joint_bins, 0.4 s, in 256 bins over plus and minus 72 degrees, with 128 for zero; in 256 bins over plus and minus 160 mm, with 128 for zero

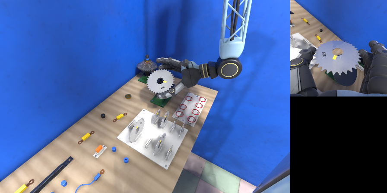R joints 24 74 -9 117 -66 -77 56, 633 -81 198, 69 60 -41, 73 -54 42, 129, tips 0 -80 176, 30 95 176, 0 72 178, -30 95 176. Torso joints 857. Camera 184 282 597, 64 -39 -66, -53 -85 -1

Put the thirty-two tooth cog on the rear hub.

140 138 133 108 115 118 174 191 128 128 128 128 128 128 128 128 128 128 128 128 128
